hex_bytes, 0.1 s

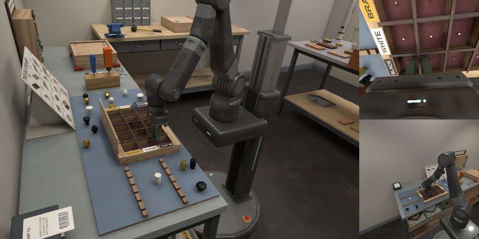R -58 615 875, 0 100 0, -42 0 91, 16. Base. Camera 660, 3 52 85, 100 -6 0

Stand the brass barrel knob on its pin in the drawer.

7FF7FA742800800800DAF800800800
